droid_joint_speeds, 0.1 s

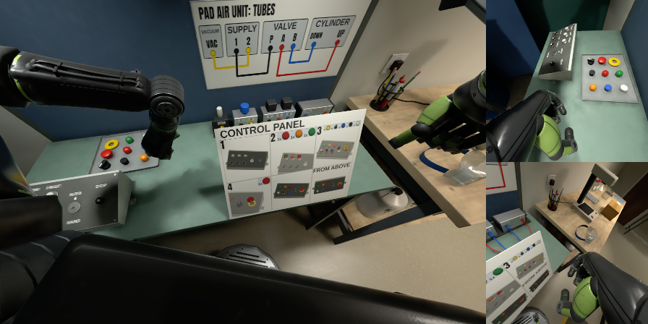R joints 145 58 -108 132 -75 103 -55, 339 -237 323, 0 24 -97, 56 -80 -20, 14, tips 17 27 106, 17 68 107, 6 43 74, -10 40 66, -21 39 60. L joints 121 52 -126 125 90 -95 -144, 395 307 151, 50 8 -87, 71 -62 35, 15, tips 17 -26 106, 17 -68 108, 7 -43 74, -10 -40 66, -21 -39 60. Torso joints 441. Base. Head 10 55. Camera 97 13 549, 56 9 -82, 17 -99 0

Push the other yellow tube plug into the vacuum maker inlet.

[-0.05, -0.05, -0.03, -0.07, -0.04, -0.03, -0.03, 0.85, 0.000, 0.000, 0.000, 0.000, 0.000, 0.000, 0.000, 0.000, 0.000, 0.000, 0.000, 0.000, 0.000, 0.000, 0.000, -0.04, -0.03, -0.01, -0.09, -0.01, 0.02, -0.07, 0.85, 0.000, 0.000, 0.000, 0.000, 0.000, 0.000, 0.000, 0.000, 0.000, 0.000, 0.000, 0.000, 0.000, 0.000, 0.000, 0.000, -0.245, -0.068, -0.10, 0.00, 0.00]
